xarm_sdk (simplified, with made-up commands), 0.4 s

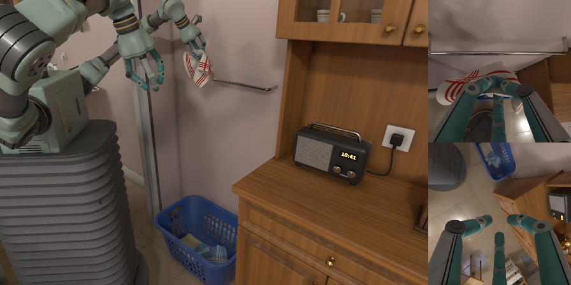R 409 -142 1224, 28 19 -94, 95 -22 23, 30, tips 0 -22 146, 20 11 146, -20 11 147. L 559 386 1240, 48 33 -81, 86 -34 38, 1, tips 0 2 147, 7 -5 148, -11 -10 148. Camera 531 -909 1400, 6 90 -43, 100 -7 0
right.set_servo_cartesian([409.4, -141.5, 1224.4, 166.1, -14.0, 80.5])
right.set_gripper_position(177)
right.move_thumb(0.0, -22.5, 146.3)
right.move_index(20.0, 11.4, 146.3)
right.move_middle(-20.0, 11.3, 146.7)
left.set_servo_cartesian([558.7, 385.6, 1239.9, 154.9, -26.4, 80.5])
left.set_gripper_position(5)
left.move_thumb(0.0, 1.9, 147.2)
left.move_index(6.8, -4.8, 148.3)
left.move_middle(-11.5, -9.7, 147.6)

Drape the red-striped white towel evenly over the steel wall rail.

right.set_servo_cartesian([409.3, -141.4, 1224.4, 166.2, -14.1, 80.5])
right.set_gripper_position(176)
right.move_thumb(0.0, -23.1, 146.4)
right.move_index(20.3, 11.4, 146.2)
right.move_middle(-19.9, 11.1, 146.7)
left.set_servo_cartesian([558.7, 388.1, 1240.9, 154.9, -27.0, 80.8])
left.set_gripper_position(165)
left.move_thumb(0.0, -21.5, 131.7)
left.move_index(-22.3, 13.2, 123.7)
left.move_middle(16.1, 9.9, 126.2)
